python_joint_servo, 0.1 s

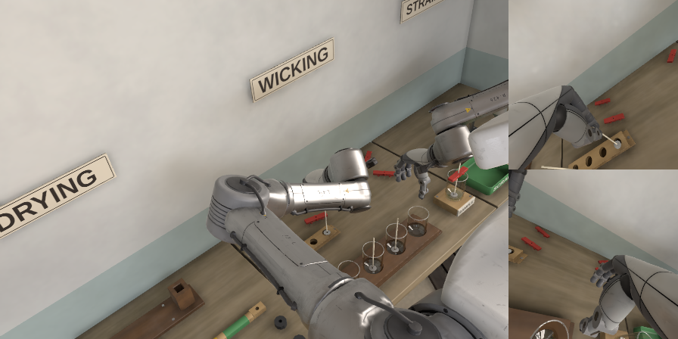R joints 54 86 -74 124 -141 56 -92, 509 -363 119, 2 5 -100, 96 -27 1, 70, tips 12 8 134, 25 94 135, 7 94 135, -11 94 131. L joints 89 17 -101 98 46 -74 114, 619 -134 138, 0 0 -100, -100 0 0, 0, tips 17 -40 135, 18 -56 136, 7 -47 78, -11 -43 69. Torso joints 778. Base. Camera -53 475 1040, 66 -40 -64, -61 -78 -14
right.servo_j([0.937, 1.508, -1.291, 2.161, -2.457, 0.982, -1.607])
right.gripper.move(0.070)
right.move_thumb(0.012, 0.008, 0.134)
right.move_index(0.025, 0.094, 0.135)
right.move_middle(0.007, 0.094, 0.135)
right.move_ring(-0.011, 0.094, 0.131)
left.servo_j([1.548, 0.292, -1.758, 1.702, 0.799, -1.285, 1.995])
left.gripper.move(0.000)
left.move_thumb(0.017, -0.040, 0.135)
left.move_index(0.018, -0.056, 0.136)
left.move_middle(0.007, -0.047, 0.078)
left.move_ring(-0.011, -0.043, 0.069)
torso.move(0.778)
base.move(0.000, 0.000, 0.000)

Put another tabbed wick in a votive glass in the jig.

right.servo_j([0.931, 1.473, -1.287, 2.041, -2.455, 0.983, -1.517])
right.gripper.move(0.069)
right.move_index(0.025, 0.093, 0.135)
right.move_middle(0.007, 0.093, 0.135)
right.move_ring(-0.011, 0.095, 0.131)
left.servo_j([1.607, 0.315, -1.699, 1.756, 0.867, -1.328, 1.971])
left.move_thumb(0.017, -0.043, 0.134)
left.move_index(0.018, -0.058, 0.135)
left.move_middle(0.007, -0.047, 0.077)
left.move_ring(-0.011, -0.043, 0.070)
torso.move(0.776)
